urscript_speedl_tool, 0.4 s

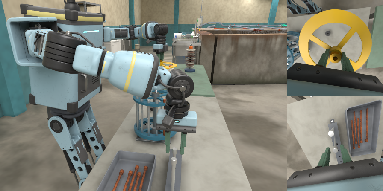R 92 364 521, 0 100 0, -98 0 19, 32. L 105 246 1317, -1 100 1, 51 0 86, 37. Base. Camera 571, 0 34 94, 100 1 0

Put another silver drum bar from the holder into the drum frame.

speedl(in_tool([-0.001, 0.000, 0.004, 0.00, 0.00, 0.00]), a=5) # right
rq_move(255) # right
speedl(in_tool([0.000, 0.000, 0.000, 0.00, 0.00, 0.00]), a=5) # left
rq_move(191) # left
set_base([0.000, 0.000, 0.000])
